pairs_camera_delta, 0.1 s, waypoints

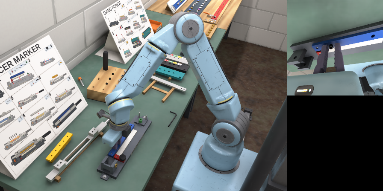R -96 175 1085, -8 78 62, 46 -52 72, 17. Base. Camera 1717, 9 -78 -62

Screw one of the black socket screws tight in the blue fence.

position x=-2 y=-1 z=+0 rotation rx=+1.3 ry=-11.8 rz=-9.0 | base forward=+0 left=+0 turn_left=+0.0
